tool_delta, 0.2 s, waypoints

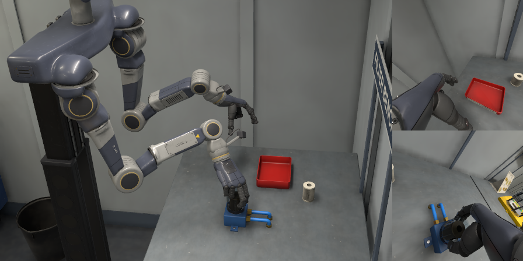R 71 1072 1328, -1 100 0, 52 0 -85, 51, tips 14 13 124, 23 79 125, 6 79 125, -10 41 57, -22 41 52. L 117 977 1620, 23 93 -28, -78 0 -63, 96, tips 15 12 123, 24 -105 124, 6 -106 125, -10 -40 66, -22 -39 60. Base. Camera 2014, -3 52 85, 100 5 0

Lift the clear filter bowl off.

R500500500500500447485t503531493i499485498m500486497r499502499l500501499 L500500500500500500500t500500500i499500500r500500500l500500500 B500500500
